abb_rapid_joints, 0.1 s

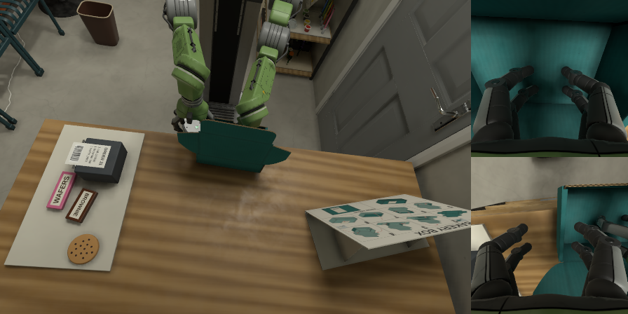R joints -13 9 64 33 50 -134 -23, 572 -82 921, 0 1 -100, 7 100 1, 74, tips 19 -42 147, 18 48 148, -18 47 147, -18 -40 147. L joints -12 19 40 37 41 -120 -40, 598 85 840, 0 0 -100, 6 100 0, 42, tips 18 26 147, 18 -33 147, -18 -27 147, -18 31 147. Torso joints 717. Base. Camera 1019 -13 1637, -44 10 -89, -5 99 13
T_ROB_R: MoveAbsJ [-13.2,9.3,64.3,32.5,50.3,-134.3,-22.5], vmax, fine, tool0;
T_ROB_R: g_MoveTo 73.5;
T_ROB_R: Set_thumb [18.6,-41.7,146.6];
T_ROB_R: Set_index [18.4,47.8,148.1];
T_ROB_R: Set_middle [-18.4,47.0,147.4];
T_ROB_R: Set_ring [-18.4,-40.4,146.7];
T_ROB_L: MoveAbsJ [-12.2,19.4,40.4,37.3,40.9,-119.7,-40.4], vmax, fine, tool0;
T_ROB_L: g_MoveTo 42.4;
T_ROB_L: Set_thumb [18.4,25.7,146.7];
T_ROB_L: Set_index [18.4,-32.7,147.2];
T_ROB_L: Set_middle [-18.4,-26.5,146.7];
T_ROB_L: Set_ring [-18.4,30.8,146.8];
Set_torso [717.5];
Set_base [0.0,0.0,0.0];

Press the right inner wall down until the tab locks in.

T_ROB_R: MoveAbsJ [-13.2,4.3,68.9,36.5,54.8,-141.1,-17.7], vmax, fine, tool0;
T_ROB_R: g_MoveTo 94.5;
T_ROB_R: Set_thumb [18.5,-54.0,146.6];
T_ROB_R: Set_index [18.4,55.8,146.1];
T_ROB_R: Set_middle [-18.4,56.4,146.2];
T_ROB_R: Set_ring [-18.4,-55.4,146.7];
T_ROB_L: MoveAbsJ [-11.5,18.3,43.7,41.1,46.7,-129.4,-36.2], vmax, fine, tool0;
T_ROB_L: g_MoveTo 28.7;
T_ROB_L: Set_thumb [18.4,20.7,146.7];
T_ROB_L: Set_index [18.4,-20.7,147.2];
T_ROB_L: Set_middle [-18.4,-21.5,146.7];
T_ROB_L: Set_ring [-18.4,18.8,146.8];
Set_torso [723.0];
Set_base [0.2,0.0,0.0];
